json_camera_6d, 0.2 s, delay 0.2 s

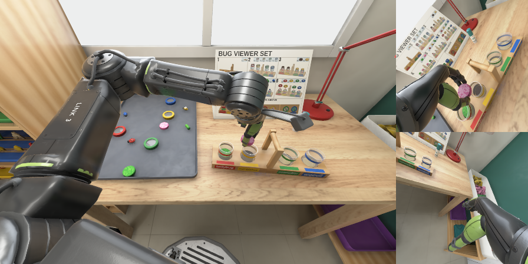R 497 246 139, 0 71 71, 47 -62 62, 96, tips 15 -12 123, 21 106 124, 4 106 125, -13 107 122, -28 104 102. L 159 18 454, 0 71 70, -58 57 -58, 32, tips 15 -22 125, 24 -68 126, 7 -70 125, -10 -42 56, -22 -42 51. Base. Head 20 45. Camera 1191, 0 -71 -71
{"right": {"position": [0.497, 0.246, 0.139], "rotation": [-0.882, -0.333, 0.333, 0.471, -0.624, 0.624], "gripper": 0.096, "thumb": [0.015, -0.012, 0.123], "index": [0.021, 0.106, 0.124], "middle": [0.004, 0.106, 0.125], "ring": [-0.013, 0.107, 0.122], "little": [-0.028, 0.104, 0.102]}, "left": {"position": [0.159, 0.018, 0.454], "rotation": [0.812, 0.412, -0.412, -0.583, 0.572, -0.577], "gripper": 0.032, "thumb": [0.015, -0.022, 0.125], "index": [0.024, -0.068, 0.126], "middle": [0.007, -0.070, 0.125], "ring": [-0.010, -0.042, 0.056], "little": [-0.022, -0.042, 0.051]}, "base": [0.000, 0.000, 0.000], "head": [0.348, 0.783]}

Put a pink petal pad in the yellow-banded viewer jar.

{"right": {"position": [0.497, 0.246, 0.138], "rotation": [-0.882, -0.333, 0.333, 0.471, -0.624, 0.624], "gripper": 0.096, "thumb": [0.015, -0.012, 0.123], "index": [0.021, 0.106, 0.124], "middle": [0.004, 0.106, 0.125], "ring": [-0.013, 0.107, 0.122], "little": [-0.028, 0.104, 0.102]}, "left": {"position": [0.177, 0.035, 0.463], "rotation": [0.787, 0.431, -0.441, -0.617, 0.557, -0.556], "gripper": 0.017, "thumb": [0.017, -0.035, 0.122], "index": [0.023, -0.060, 0.124], "middle": [0.006, -0.066, 0.124], "ring": [-0.010, -0.043, 0.056], "little": [-0.021, -0.042, 0.051]}, "base": [0.000, 0.000, 0.000], "head": [0.347, 0.784]}
